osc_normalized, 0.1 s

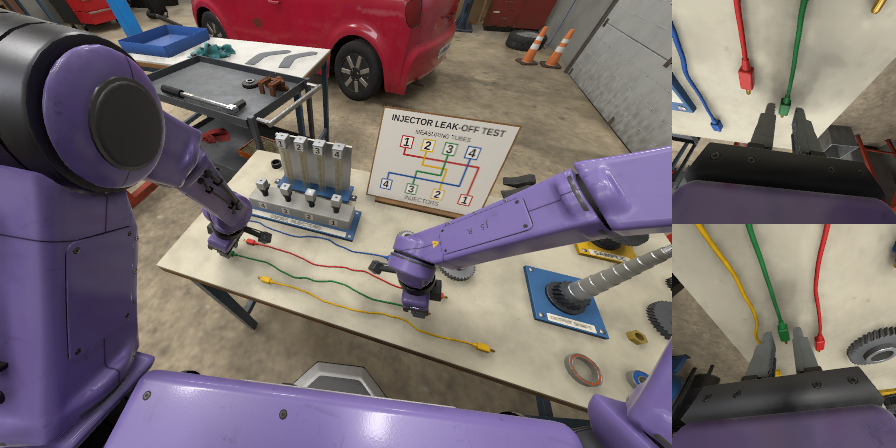R 322 -172 34, -6 -31 -95, 98 -21 0, 27. L 428 342 34, 7 38 -92, -98 19 0, 26. Base. Camera 125 8 584, 61 6 -79, 10 -99 0

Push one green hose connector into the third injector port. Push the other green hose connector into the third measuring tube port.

[0.000, 0.000, -0.020, 0.000, 0.000, 0.000, 0.43, 0.004, 0.001, -0.021, 0.000, 0.000, 0.000, 0.45, 0.000, 0.000, 0.000]
